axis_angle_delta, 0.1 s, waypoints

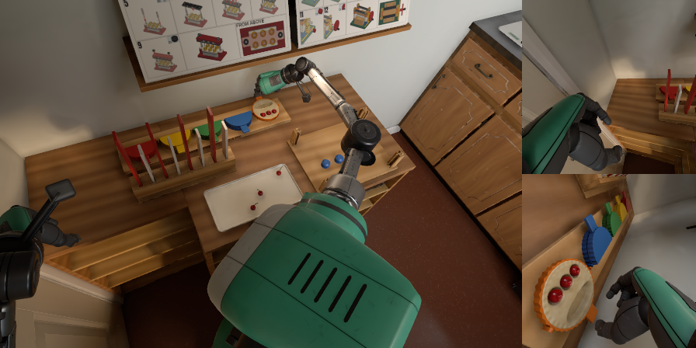R 503 -665 80, 43 -30 -85, 57 82 0, 23, tips 15 20 125, 15 73 125, 7 44 74, -10 40 66, -22 39 59. L 498 127 402, 0 -29 -96, -100 0 0, 23, tips 14 -20 124, 15 -73 125, 6 -43 74, -10 -40 66, -22 -39 59. Base. Camera 151 129 923, 18 -48 -86, -87 -49 9

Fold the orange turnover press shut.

right position: 1.8 -1.3 -2.5; thumb: 0.0 0.0 0.0; index: 0.0 0.0 0.0; middle: 0.0 0.0 -0.1; ring: 0.0 0.0 -0.1; little: 0.0 0.0 0.0
left position: 0.0 0.1 0.0; rotation: -0.37 -0.24 -0.90 0.4; gripper: 2.3; thumb: 0.0 -0.1 0.0; middle: 0.0 0.0 0.0; ring: 0.0 0.0 0.0; little: 0.0 0.1 -0.1
base: 0.0 0.0 0.0
